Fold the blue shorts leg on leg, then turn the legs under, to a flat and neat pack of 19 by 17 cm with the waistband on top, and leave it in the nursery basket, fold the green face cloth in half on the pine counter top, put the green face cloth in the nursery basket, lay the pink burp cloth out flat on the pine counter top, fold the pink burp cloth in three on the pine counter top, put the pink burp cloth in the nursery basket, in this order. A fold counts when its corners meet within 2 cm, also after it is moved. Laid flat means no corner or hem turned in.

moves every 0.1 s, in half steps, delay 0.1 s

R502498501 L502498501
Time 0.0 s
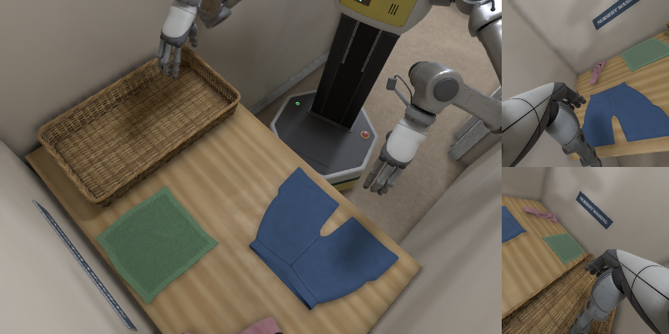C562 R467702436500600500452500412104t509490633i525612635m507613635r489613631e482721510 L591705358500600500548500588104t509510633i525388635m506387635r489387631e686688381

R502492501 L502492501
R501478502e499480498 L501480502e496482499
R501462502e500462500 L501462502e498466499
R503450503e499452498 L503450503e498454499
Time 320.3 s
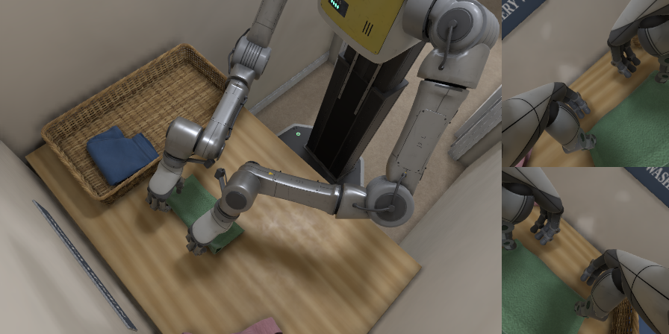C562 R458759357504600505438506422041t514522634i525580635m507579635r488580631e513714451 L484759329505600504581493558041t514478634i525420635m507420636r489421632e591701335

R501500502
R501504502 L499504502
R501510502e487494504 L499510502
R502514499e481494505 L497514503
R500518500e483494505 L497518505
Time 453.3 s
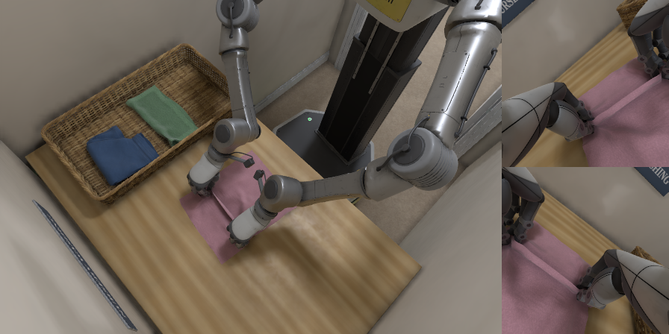C562 R482772369500600500423500436000t517541635i526553635m507553636r489552632e503687469 L508772335501600500581499558000t517459635i527446636m507446636r488448631e594662341

R508484508t503524491 L508482508t503475490e501490496
R508482508t503524490 L508484508t503475490e501492496
R507482510t503524490 L508484508t503475490e499490496
R507484510t503524490 L509484510t503475490
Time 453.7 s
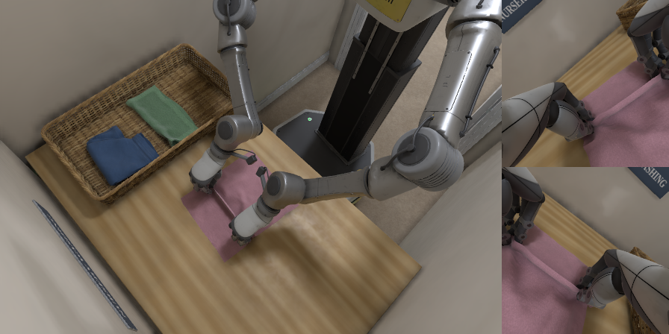C562 R483769370500600500423500436000t517541635i526553635m507553636r489552632e501687471 L509769336500600500581500558000t517459635i527446636m507446636r488448631e595659339

R509484510t503524490 L509482510498500501500t503475490
R511484509t503524490 L511482509t503475490
R511482511t503524490 L511482509t503475490
R511482511498500501500t503524490 L511482511501500502500t503475490
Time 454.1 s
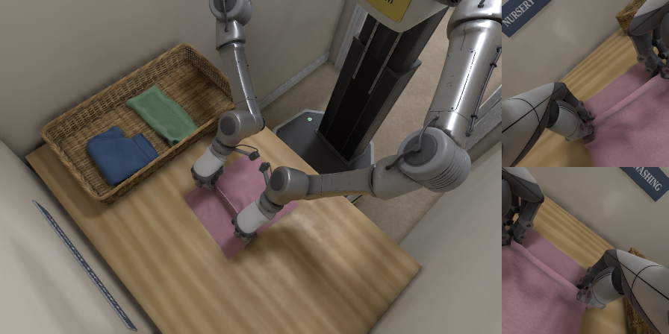C562 R485766372500600500423500436000t517541635i526553635m507553636r489552632e499686473 L511766337500600500581500558000t517459635i527446636m507446636r488448631e597657337

R513482511t503524490 L512480513499500502500t503475490
R514480513499500502500t503524490e491492507 L513480511t503475490
R514480513499500502500t503524490e491492507 L513480511499500502500t503475490
R514480513499500502500t503524490e491496507 L514480515t503475490
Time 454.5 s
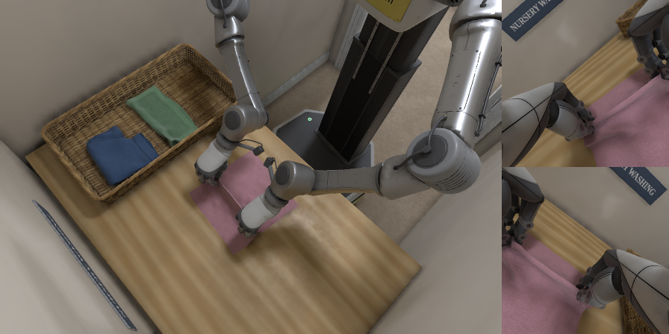C562 R488762374499600499423498436000t517541635i526553635m507553636r489552632e496686476 L514762339499600499581502559000t517459635i527446636m507446636r488448631e600654336

R514482515499500502500t503524490 L516482514499500502500t503475490
R514482515499500502500t503524490 L516482514497500503500t503475490
R516484514499500502500t503524490 L516484514t503475490
R519484516497500503500t503524490 L516484514499500502500t503475490
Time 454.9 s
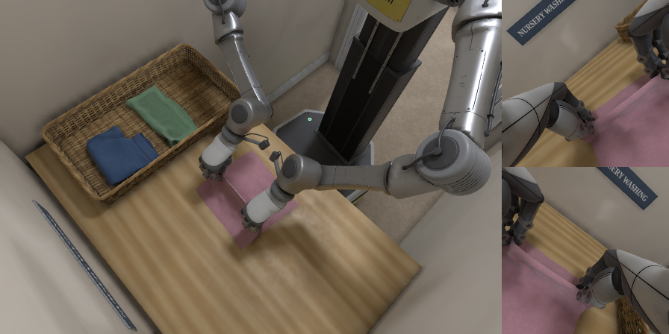C562 R490759376497600498423496436000t517541635i526553635m507553636r489552632e494685479 L517758342497600497581504559000t517459635i527446636m507446636r488448631e604653334

R519484516t503524490 L517484516499500502500t503475490e509492495
R517484516497500503500t503524490 L519484516497500503500t503475490e509492495
R519486517t503524490 L519484516497500503500t503475490e512498497
R521486517497500503500t503524490 L521486517497500503500t503475490e513500496
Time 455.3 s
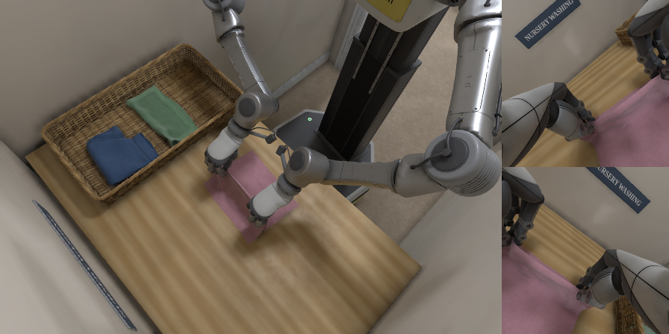C562 R494755379495600495423493436000t517541635i526553635m507553636r489552632e493686482 L520755344495600496581507559000t517459635i527446636m507446636r488448631e607651333

R521486517497500505500t503524490 L522488519497500505500t503475490e513500496
R520488519497500505500t503524490 L522490519497500505500t503475490
R520492519497500503500t503524490 L521490517t503475490
R519496517497500503500t503524490 L521494517497500503500t503475490
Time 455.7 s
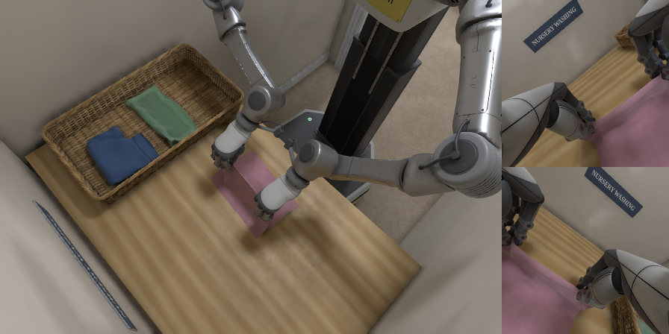C562 R498753382492599493424489436000t517541635i526553635m507553636r489552632e493687485 L524753348491599494580511558000t517459635i527446636m507446636r488448631e610651332

R519498517497500503500t503524490e502504506 L519498517497500505500t503475490
R521502517497500505500t503524490 L519502517497500505500t503475490
R521506517497500505500t503524490 L521506517497500505500t503475490
R521510517497500503500t503524490 L521508517497500503500t503475490
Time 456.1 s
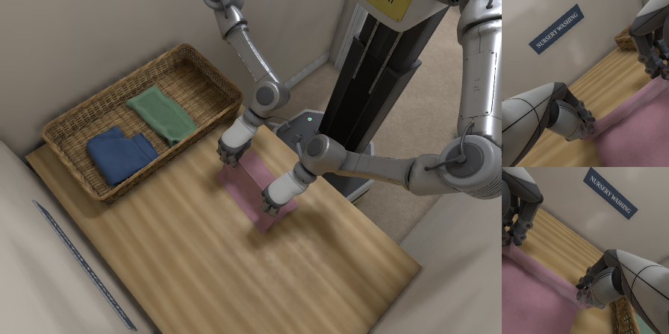C562 R502753385489599491424486437000t517541635i526553635m507553636r489552632e493689487 L528753351489599492580514558000t517459635i527446636m507446636r488448631e614653332

R519510516497500503500t503524490 L519510517497500503500t503475490
R517510516497500503500t503524490 L517510516497502505500t503475490
R517512516499500502500t503524490 L517510516t503475490e505514503
R517512516499500502500t503524490 L516510514499500502500t503475490e501512504
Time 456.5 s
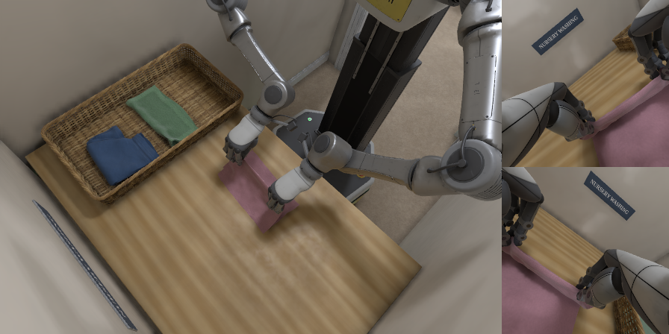C562 R506755388487598488424482437000t517541635i526553635m507553636r489552632e495692489 L532755354486598490580518557000t517459635i527446636m507446636r488448631e617657332

R516512514499500502500t503524490 L514510515t503475490e501512504
R514510513t503524490 L516512514498500501500t503475490e503512503
R514510513t503524490 L516512512498500501500t503475490
R512510513498500501500t503524490 L513512511t503475490
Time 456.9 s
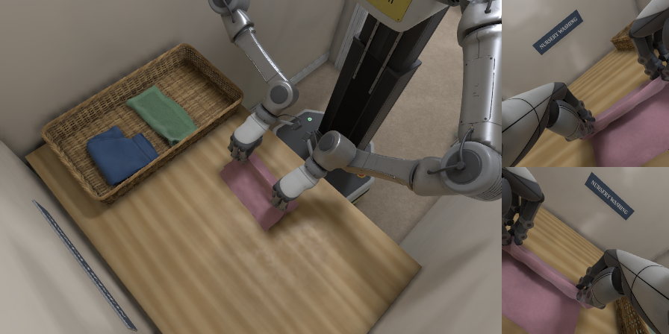C562 R509758390485598488424481437000t517541635i526553635m507553636r489552632e497695491 L535757356484598489580519557000t517459635i527446636m507446636r488448631e618659333

R511512511t503524490 L511510511499500502500t503475490
R511512511t503524490 L511510511t503475490
R511510509t503524490e504502499 L511512509t503475490
R509510510499500502500t503524490e501502498 L508510508t503475490
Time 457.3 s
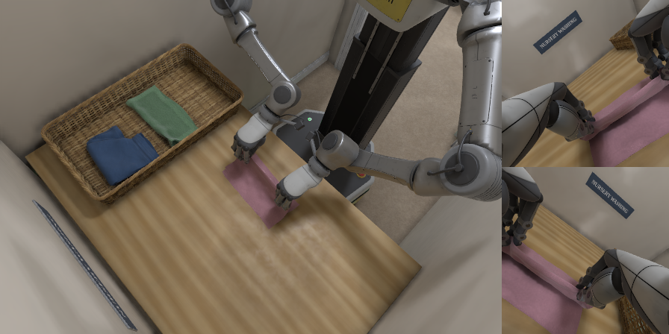C562 R512760392485598487424480438000t517541635i526553635m507553636r489552632e499697492 L538760358483598488579521557000t517459635i527446636m507446636r488448631e619662334

R507510509t503524490 L508510508t503475490
R507510509t503524490 L508510508t503475490
R506508507t503524490 L507510509t503475490
R506508507t503524490 L506506507t503475490
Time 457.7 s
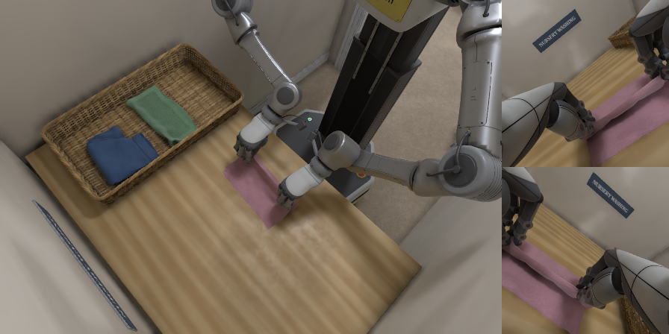C562 R513763394484598487425479438000t517541635i526553635m507553636r489552632e499698492 L540763359483598488579521557000t517459635i527446636m507446636r488448631e620665334

Rt503524490 L503502503t503475490
Rt503524490 Lt503475490
Rt503524490 Lt503475490
Rt503524490 Lt503475490
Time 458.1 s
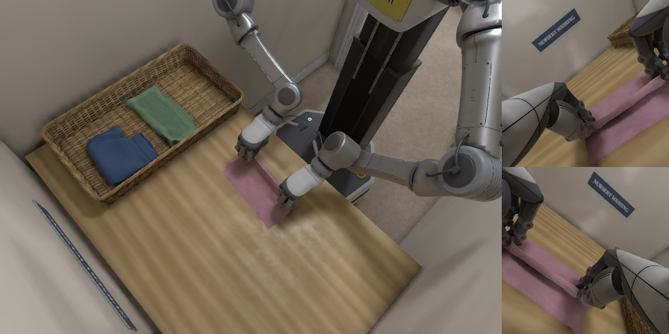C562 R514764394484598487425479438000t517541635i526553635m507553636r489552632e500699493 L540764360483598488579521557000t517459635i527446636m507446636r488448631e620666335

R501500504t503524490 L501498504t503475490
R504502505t503524490 L504502505t503475490
R504504507t503524490 L504504507t503475490
R507506509t503524490 L507506509t503475490
R507508510t503524490 L507508509t503475490
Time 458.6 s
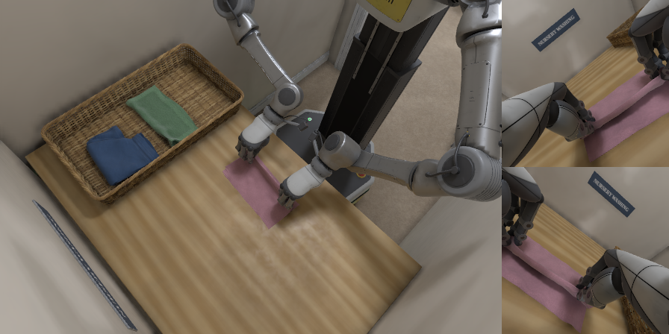C562 R515765395484598487425479438000t517541635i526553635m507553636r489552632e500699493 L541765360483598488579521557000t517459635i527446636m507446636r488448631e621666335

R510510512t503524490 L507510509t503475490e493506504
R507510510t503524490 L507510509t503475490
R507510510t503524490 L507508509t503475490
R509508510t503524490 L507508509t503475490
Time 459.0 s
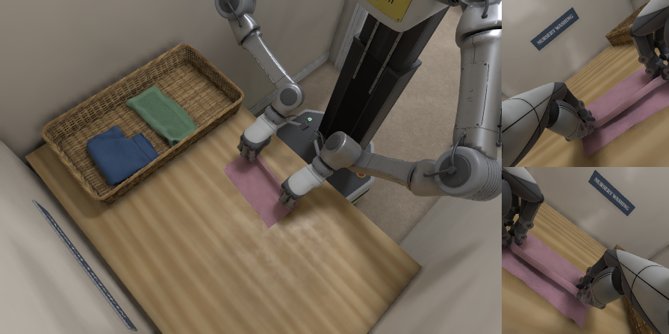C562 R516767396484598487425479438000t517541635i526553635m507553636r489552632e502700494 L542767362483598488579521557000t517459635i527446636m507446636r488448631e620668336

R509506510t503524490 L505506509t503475490
R507506509t503524490 L504504507t503475490
Rt503524490 Lt503475490
Rt503524490 Lt503475490
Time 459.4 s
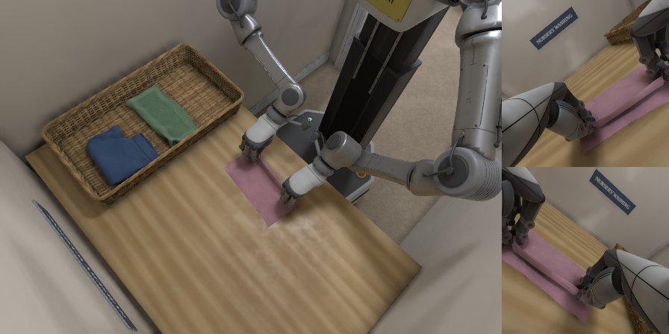C562 R518769398484598487425479438000t517541635i526553635m507553636r489552632e503702495 L543769363483598488579521557000t517459635i527446636m507446636r488448631e621669336

Rt503524490 Lt503475490
Rt503524490 Lt503475490
Rt502523491i496490496m499493496 Lt503476491i495512495m499508496r500500501
Rt501512495i498500499m500502498r500508501 Lt501488495i497502498m499499498r500492501
Rt499494498i500513500m500513500r500514501 L503498503t499505498i499487500m499486499r500482501
Rt497484500i501520500m500524502r500525501 Lt498515499i500479500m499481499r500478500
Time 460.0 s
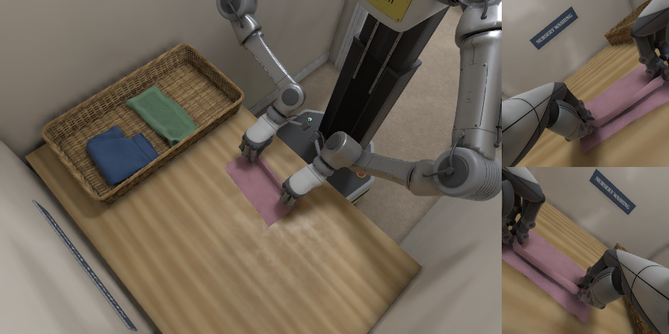C562 R518769398484598487425479438000t517543634i526556636m507555635r489556632e503702495 L543769363483598488579521557000t517458634i525444636m507444636r488444632e621670336

Rt497481501i500520500m499519500r500518500 Lt497519500i499481500r500485500
Rt498488501i499511500r500509499 Lt498512501i499489500m500490500r500492499
Rt499496500m500502499r500502499
hold
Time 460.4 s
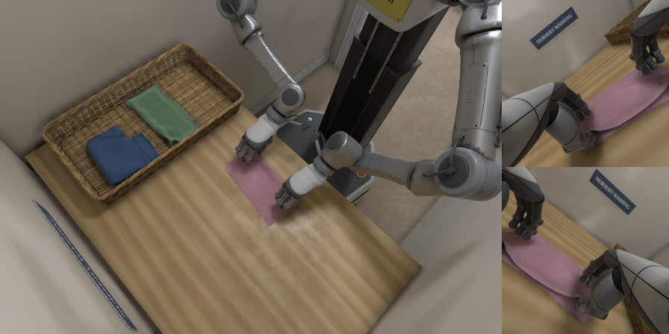C562 R518769398484598487425479438034t514525634i525576635m506576635r489576632e503702495 L543769363483598488579521557034t514475634i524424636m506425635r488424631e621670336

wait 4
R501496504
R504494505 L504494505
R506490507 L506490507
R508488508 L508488508
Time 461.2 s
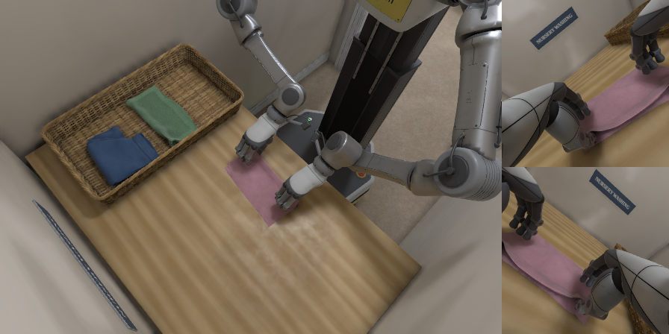C562 R518769398484598487425479438035t514525634i525576635m507576636r489577632e503702495 L543769363483598488579521557035t514475634i524424636m506424635r488424631e621669336

R509488510501500498500 L509488510
R511488509503500497500e493492498 L511486511501500498500
R509486510503500497500 L509486510503500495500
R506484507503500497500 L506484507503500495500
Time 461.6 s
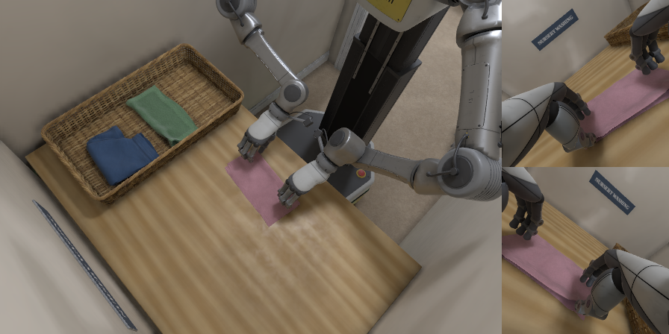C562 R520766400485598488424481437035t514525634i525576635m507576636r489577632e502701496 L545766365484598488579520557035t514475634i524424636m506424635r488424631e622668336

R503484503503500495500 L501484502503500495500
R498482501505500495500 L498480501505500495500
R496480499505500495500 L496480499505500495500e487474491
R496480499505500495500 L496480499504500493500
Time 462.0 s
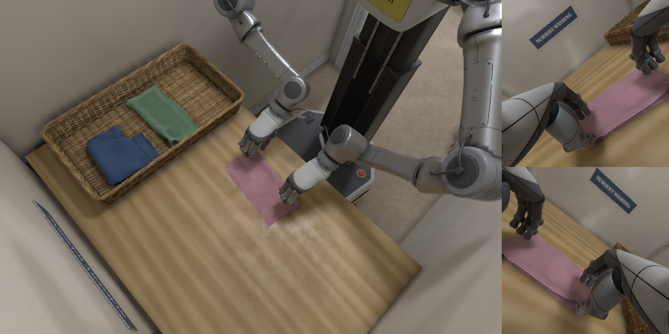C562 R520763400488599490424485437035t514525634i525576635m507576636r489577632e500700496 L546763365487599491580515558035t514475634i524424636m506424635r488424631e622665334

R496482499505500495500 L496480499502500493500
R495480497505500495500 L496480499503500495500
R495482497503500495500 L495482497503500495500
R495484497503500495500 L495484497503500495500
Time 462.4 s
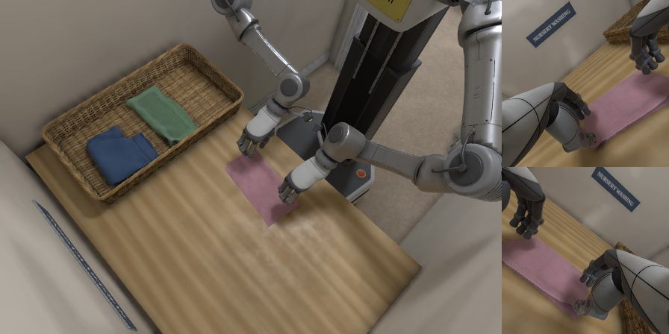C562 R519760399492600494423490437035t514525634i525576635m507576636r489577632e499698495 L545759365492599494581510558035t514475634i524424636m506424635r488424631e621660333

R496484499503500495500 L496484499503500495500
R496486499e490486493 L494484500503500497500
R496488499501500498500 L496488499501500498500
hold
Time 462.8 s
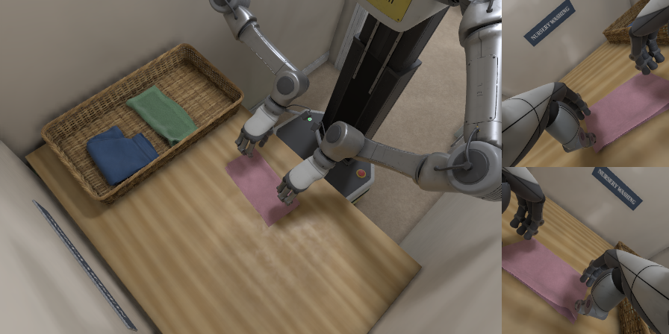C562 R519757399495600496423494436035t514525634i525576635m507576636r489577632e497696494 L544757364495600497581506558035t514475634i524424636m506424635r488424631e620656332

hold
hold
R501498502
R499498498 L499498498 B499499500
R498498494 L498498492 B497497500
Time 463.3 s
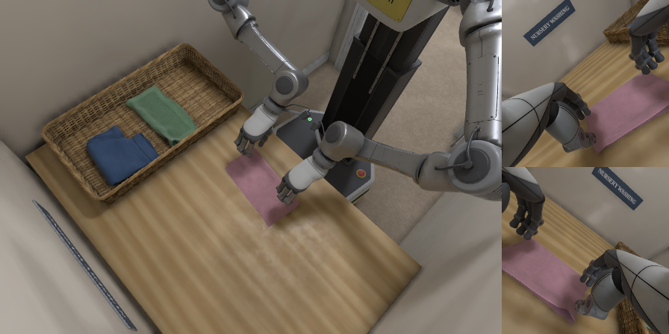C562 R518756398496600496423495436035t514525634i525576635m507576636r489577632e496695493 L544756364496600497581506558035t514475634i524424636m506424635r488424631e620656331

R497498488 L497498488 B494495500
R496498487 L496496487 B492493500
R497498482 L497496482 B491492500
R496498478 L496496478 B491491500
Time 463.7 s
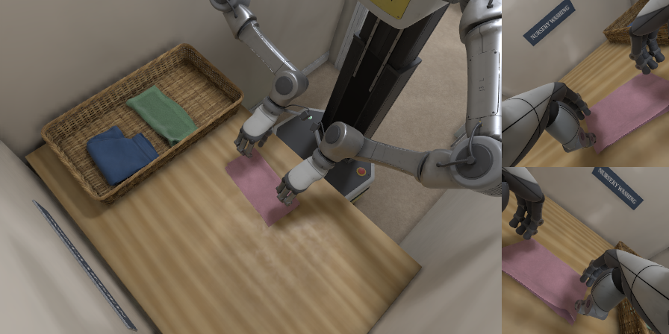C562 R518756398496600497423495436035t514525634i525576635m507576636r489577632e497695494 L544756363496600497581506558035t514475634i524424636m506424635r488424631e621655334

R494498472 L494498472e497486497 B490491500
R492498471 L494498471 B489490500
R494498472 L494498472 B488490499
R496498476 L495498474 B489490499
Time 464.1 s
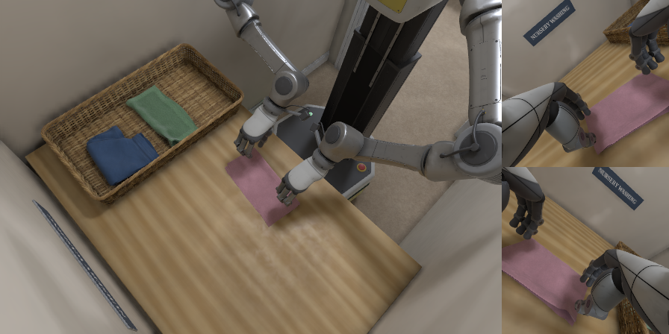C562 R518756398496600497423495436035t514525634i525576635m507576636r489577632e500694495 L544756363496600497581506558035t514475634i524424636m506424635r488424631e623652339

R496496478 L496496478 B490491500
R496496478 L494498479 B491492500
R495498481 L495498481 B492493500
R496498487e500490484 L498498486 B494494500
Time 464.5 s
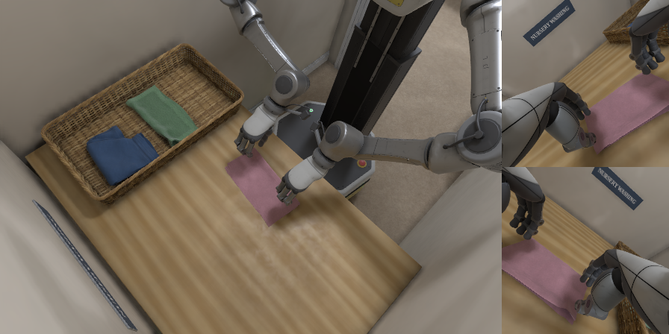C562 R518756398496600497423495436035t514525634i525576635m507576636r489577632e503693497 L544756364496600497581506558035t514475634i524424636m506424635r488424631e625651344

R498498492 L500498492 B496496500
R499498498
hold
L501498502
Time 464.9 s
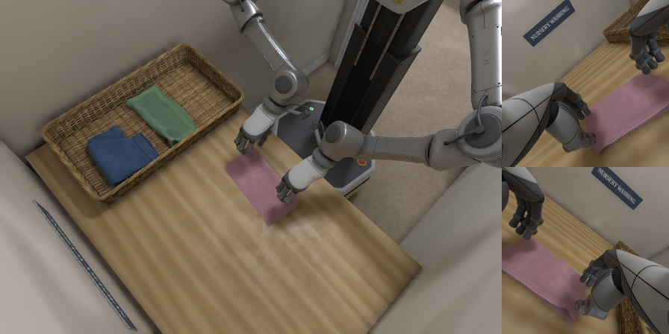C562 R518756399496600496423495436035t514525634i525576635m507576636r489577632e503692497 L544756364496600497581506558035t514475634i524424636m506424635r488424631e626650346

hold
R501498504
hold
hold
hold
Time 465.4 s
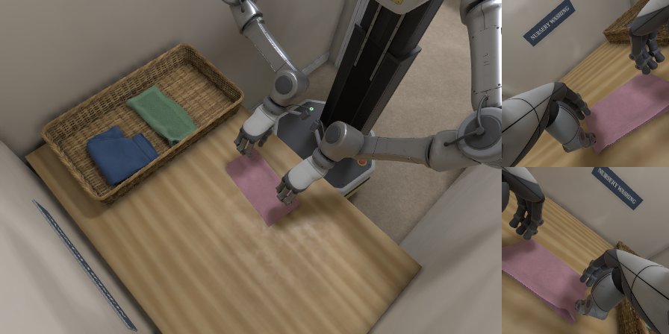C562 R518756398496600496423495436035t514525634i525576635m507576636r489577632e503692497 L544756364495600497581506558035t514475634i524424636m506424635r488424631e626650346

hold
Re514516505
Re531538514
Re543550521
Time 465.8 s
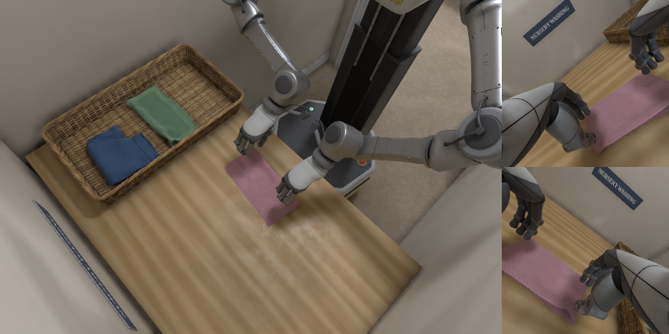C562 R518756398496600496423495436035t514525634i525576635m507576636r489577632e504693498 L544756363495600497581506558035t514475634i524424636m506424635r488424631e626650346

R501498504e549550520
Re539534512
hold
hold
